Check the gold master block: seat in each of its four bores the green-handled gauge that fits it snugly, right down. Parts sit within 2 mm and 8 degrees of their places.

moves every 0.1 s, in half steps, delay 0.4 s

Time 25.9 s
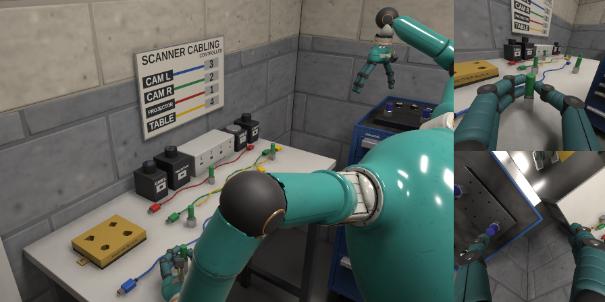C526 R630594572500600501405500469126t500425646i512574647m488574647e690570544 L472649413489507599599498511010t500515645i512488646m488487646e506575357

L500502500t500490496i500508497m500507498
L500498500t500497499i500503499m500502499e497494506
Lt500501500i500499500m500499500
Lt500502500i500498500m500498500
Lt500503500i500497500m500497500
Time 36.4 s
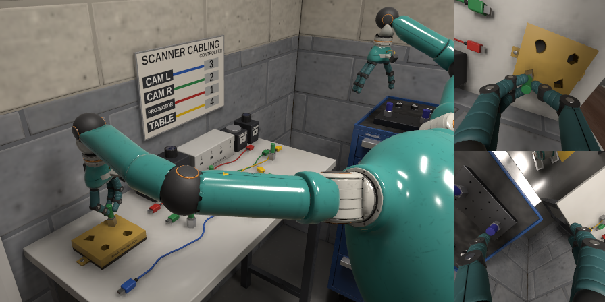C526 R630594572500600501405500469126t500425646i512574647m488574647e690571544 L419639447501600508465507407004t500511645i512490646m488488646e476594396

L499518499
L500516497
L500510500
L499506501
hold
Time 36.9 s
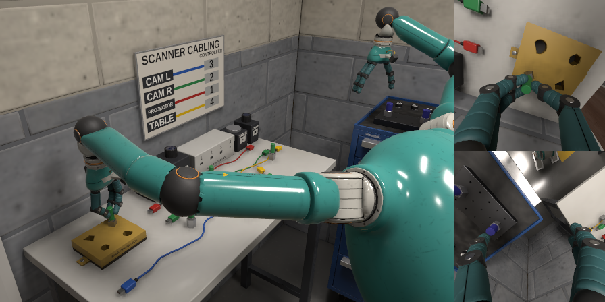C526 R630594572500600501405500469126t500425646i512574647m488574647e690571544 L419642447500600507464507407004t500511645i512490646m488488646e476594396

hold
L499504499t500495498i500503499m500505498
L499500499t500501500i500501500m500501500
L499500501t500502500i500498500m500499500
Lt500503500i500497500m500497500
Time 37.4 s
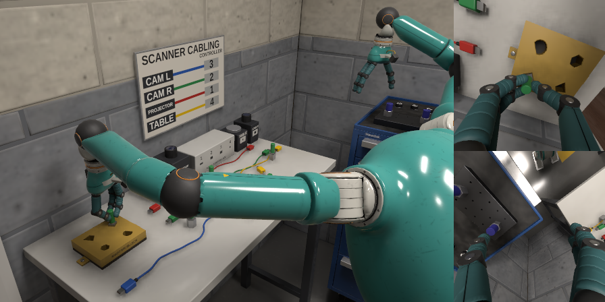C526 R630594572500600501405500469126t500425646i512574647m488574647e690571544 L419644446500600507465507407004t500510645i512490646m488488646e477595395

Lt500503500i500496500m500496500
L500498500t500508500i500491500m500492500
L501482501500502500500i500491500
L506464506500504500500i500494500m500497500
L524450524500506500500i500498500
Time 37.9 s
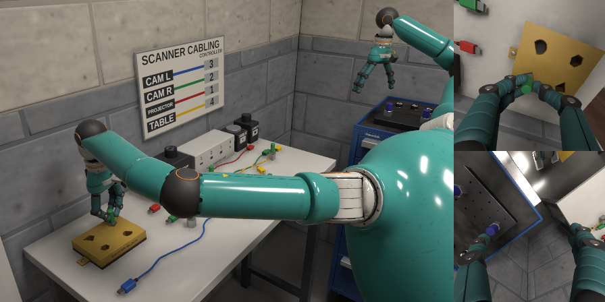C526 R630594572500600501405500469126t500425646i512574647m488574647e690571544 L419644446500600507465507407008t500513645i512489646m488486647e476595395

L543442544500508500500m500501500
L559454560499508499500
L569474570499508499500
L573488574500510500500
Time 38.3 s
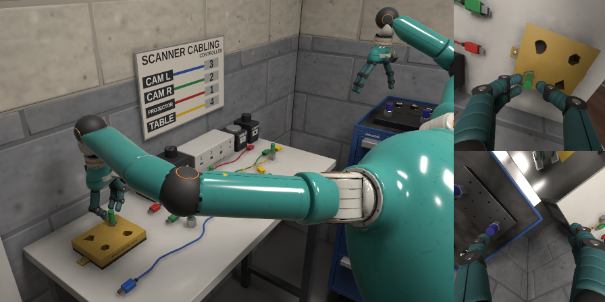C526 R630594572500600501405500469126t500425646i512574647m488574647e690571544 L420640447500600507463507407023t500520646i512480647m488479647e476594396

L573494574500510500500
L574498576500508497500
L574500576500508497500
L574500576500510500500
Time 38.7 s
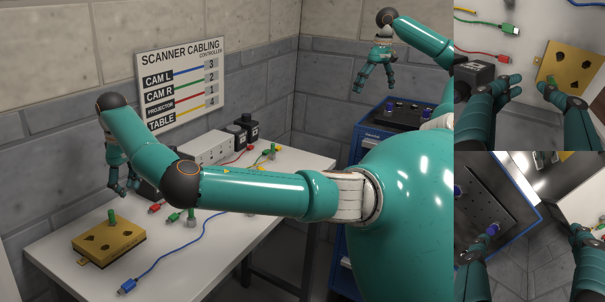C526 R630594572500600501405500469126t500425646i512574647m488574647e690571544 L432630460501600507458506410023t500521646i512480647m488480647e476592399

L574500576500510500500e498500549
L573500574501510499500
L574500576501510499500
L574502576500508500500
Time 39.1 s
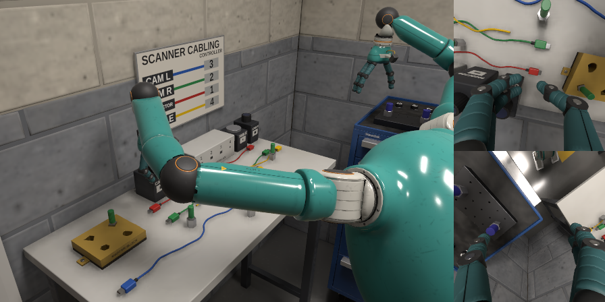C526 R630594572500600501405500469126t500425646i512574647m488574647e690571544 L446629474501600507452507412023t500521646i512480647m488480647e475593407

L573504574500508500500
L569510573499508499500
L564516569500508500500
L546524547501506499500
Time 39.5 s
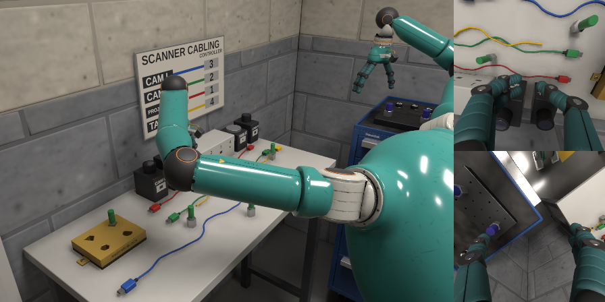C526 R630594572500600501405500469126t500425646i512574647m488574647e690571544 L465629493502600507445507417023t500521646i512480647m488480647e475594419

L524526524501504499500
L508516509
hold
hold
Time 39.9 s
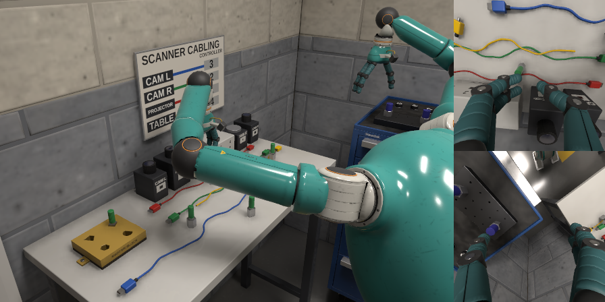C526 R630594572500600501405500469126t500425646i512574647m488574647e690571544 L481631509502600506440506420023t500521646i512480647m488480647e477596434

L500500500
hold
hold
hold
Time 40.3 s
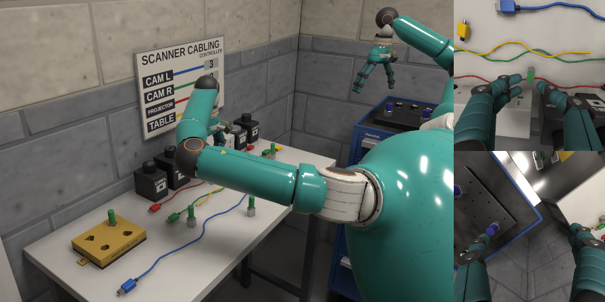C526 R630594572500600501405500469126t500425646i512574647m488574647e690571544 L484635513503600507439507421023t500521646i512480647m488480647e478597437

L497512500
L496524501
L496536501
L497540503
L499536501
L500524500
L500512500499500499500
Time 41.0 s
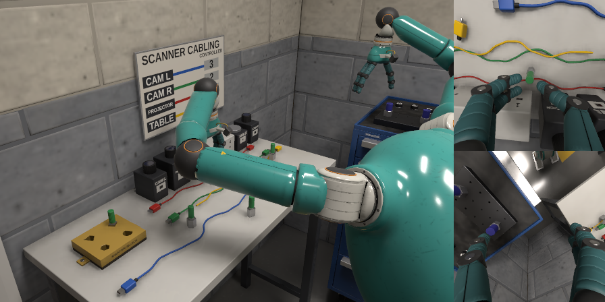C526 R630594572500600501405500469126t500425646i512574647m488574647e690571544 L484638513503600507439507421023t500521646i512480647m488480647e478599437

L500504500
hold
hold
hold
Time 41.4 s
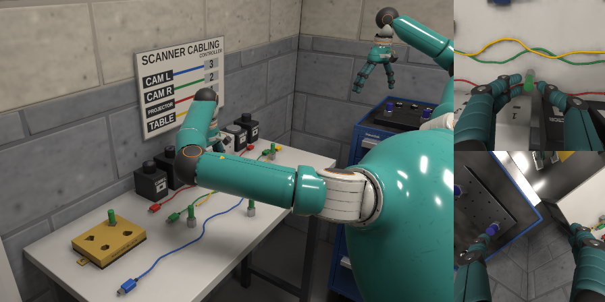C526 R630594572500600501405500469126t500425646i512574647m488574647e690571544 L483645513503600507439507421023t500521646i512480647m488480647e477602436

Lt500495500i500505500m500505500
L501500499
Lt500495500i500505500m500505500
Lt500495500i500505500m500505500
Lt500495500i500505500m500505500
Lt500495500i500505500m500505500
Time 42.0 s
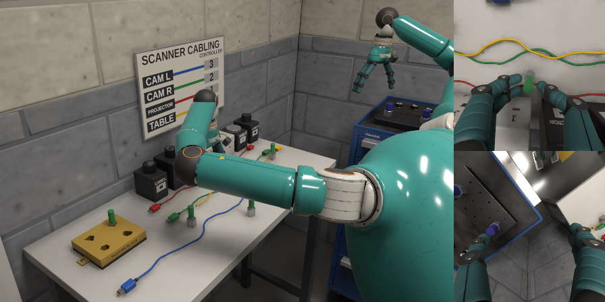C526 R630594572500600501405500469126t500425646i512574647m488574647e690571544 L483645513504600506439507421022t500520646i512481647m488481647e477602436

Lt500499500i500505500m500505500
Lt500497499i500502499m500502499
Lt500493497i500504498m500504498
Lt500488495i500506497m500506497
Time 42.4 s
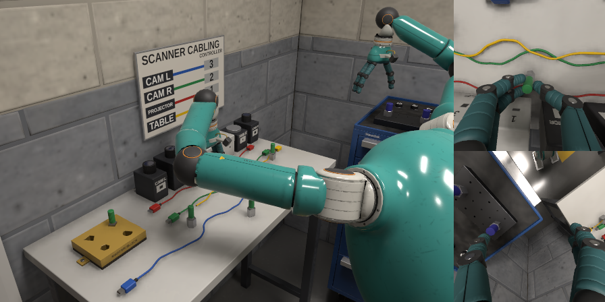C526 R630594572500600501405500469126t500425646i512574647m488574647e690571544 L484645513504600506439507421009t500514646i512487647m488487647e477602436

L500498500t500488495i500507497m500508497
L500490500i500507497m500509496
L500478500m500510496
L500462500
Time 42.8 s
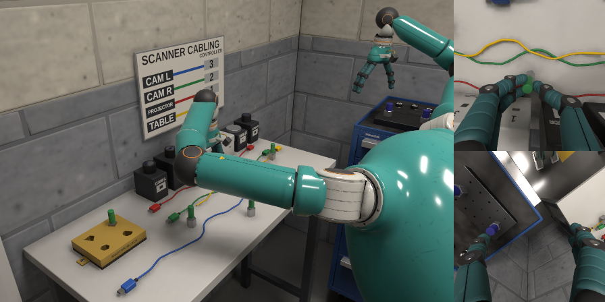C526 R630594572500600501405500469126t500425646i512574647m488574647e690571544 L484645513504600506439507421007t500513646i512489647m488488647e477602436

L500452500
L500458500
L501472499
L501486499
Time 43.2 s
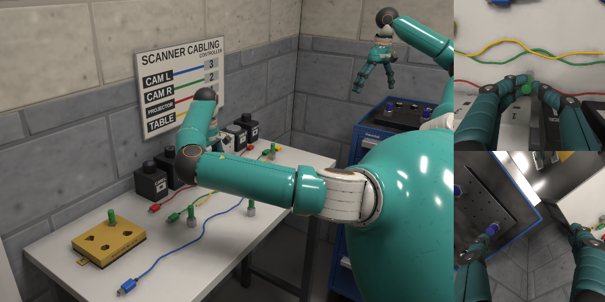C526 R630594572500600501405500469126t500425646i512574647m488574647e690571544 L484643513504600506439507421005t500511645i512490646m488489647e477601436

hold
hold
L493492490500502500500
L482484476500504500500
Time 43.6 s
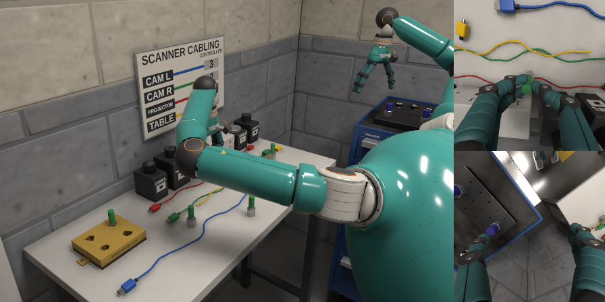C526 R630594572500600501405500469126t500425646i512574647m488574647e690571544 L484635513504600506439507421005t500511645i512490646m488489647e478598437

L465484453500508500500
L451488430500512500500
L444492417500512500500
L442494415500512500500
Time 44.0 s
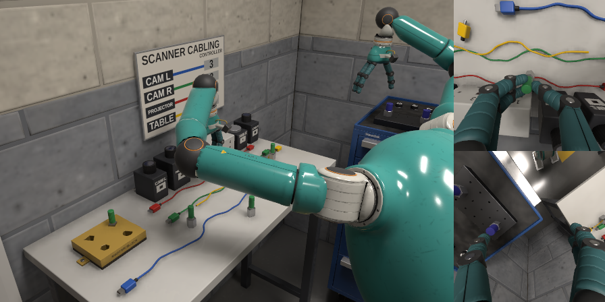C526 R630594572500600501405500469126t500425646i512574647m488574647e690571544 L483634512504600506438507422005t500511645i512490646m488489647e478597437

L440496416500512500500
L440496416499512501500
L440496416499512501500e506482427
L441496417500512500500
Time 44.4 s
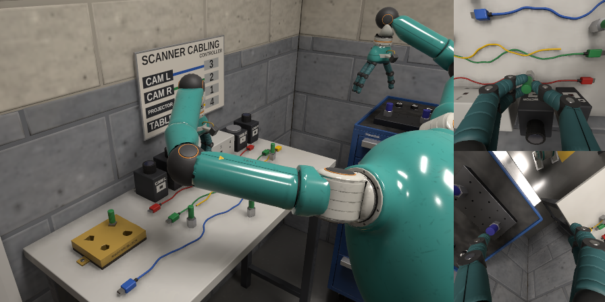C526 R630594572500600501405500469126t500425646i512574647m488574647e690571544 L473631498504600506433507426005t500511645i512490646m488489647e475596424

L442496415499514499500
L440496416497514500500
L440496416499512501500
L441498417500512500500
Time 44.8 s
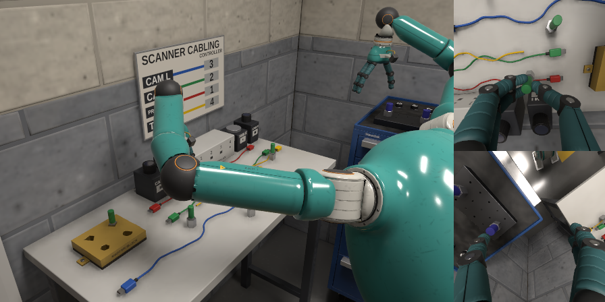C526 R630594572500600501405500469126t500425646i512574647m488574647e690571544 L460630479504600505426506433005t500511645i512490646m488489647e475593407

L440498416500512500500
L440498416500512503500
L443496416500512503500
L443498416500512500500
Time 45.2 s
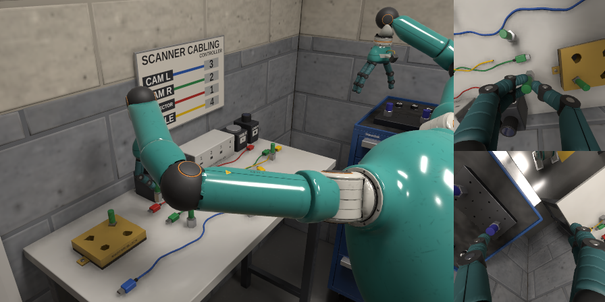C526 R630594572500600500405500469126t500425646i512574647m488574647e690570544 L446629460505600504420506441005t500511645i512490646m488489647e478590394

L443502419500512500500
L447504426499512501500
L461508446499510501500
L478510469
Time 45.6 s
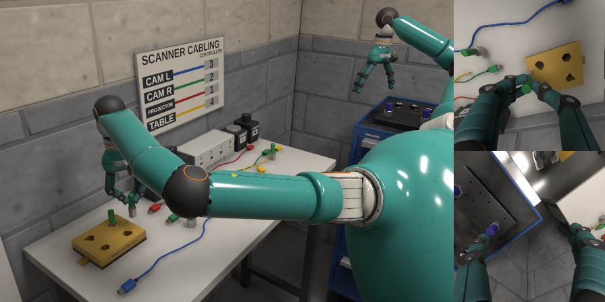C526 R630594572500600501405500469126t500425646i512574647m488574647e690570544 L433629441504600504414506449005t500511645i512490646m488489647e480588386

L489506486
hold
hold
hold
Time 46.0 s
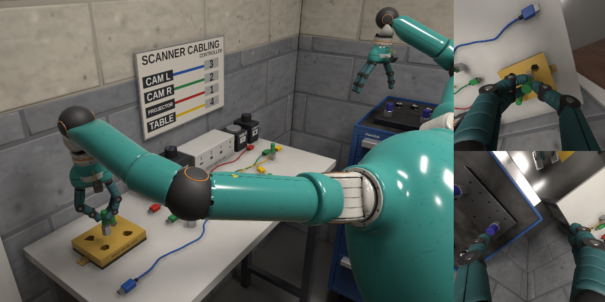C526 R630594572500600501405500469126t500425646i512574647m488574647e690570544 L422630425505600503410506456005t500511645i512490646m488489647e481589385

hold
L501510499
L501522499
L501526499503502500500
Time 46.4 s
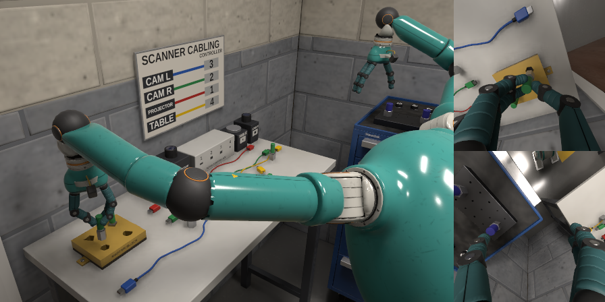C526 R630594572500600501405500469126t500425646i512574647m488574647e690570544 L420631423505600503410505457005t500511645i512490646m488489647e481589385

L503526500
L501520501
L499512504
L499508504
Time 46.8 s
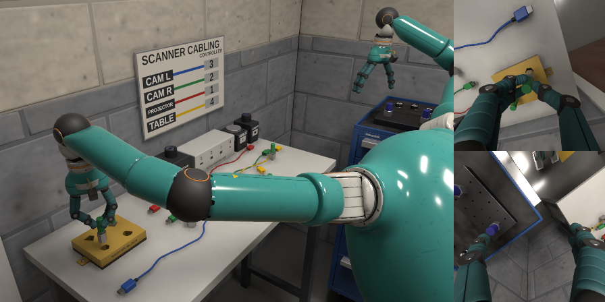C526 R630594572500600501405500469126t500425646i512574647m488574647e690570544 L421633423504600503410505457005t500511645i512490646m488489647e481589384

L497506503
L499506501
L501506501
hold
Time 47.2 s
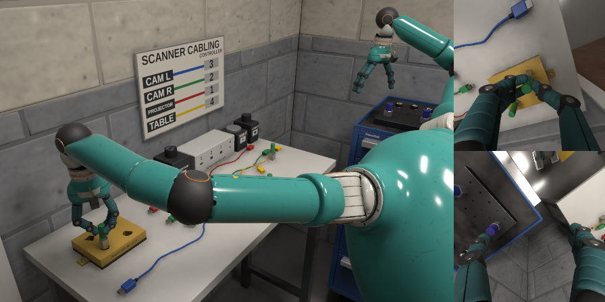C526 R630594572500600501405500469126t500425646i512574647m488574647e690570544 L421638424505600504410506458005t500511645i512490646m488489647e481589383

L500500500
hold
hold
L500506500
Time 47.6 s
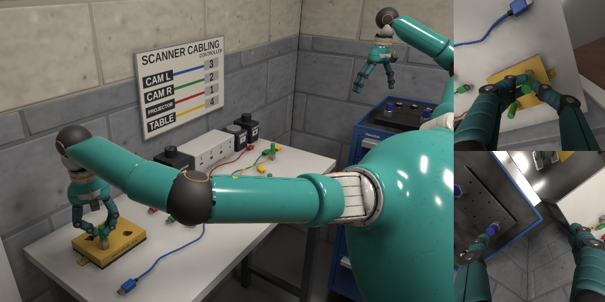C526 R630594572500600501405500469126t500425646i512574647m488574647e690570544 L421639424505600504410506458005t500511645i512490646m488489647e481589383

L500514500i500506499m500510496
L499518499
L499518499
L501516499
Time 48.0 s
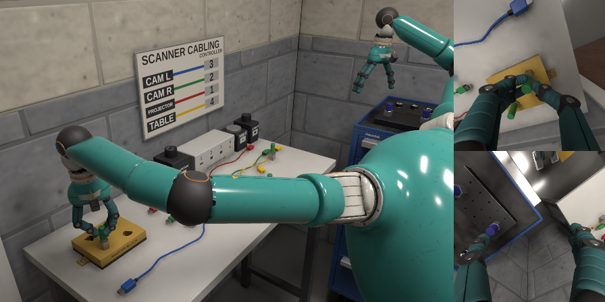C526 R630594572500600501405500469126t500425646i512574647m488574647e690570544 L421639424505600504410506457005t500511645i512490646m488489647e481589383

L500510500
L500504500
hold
hold
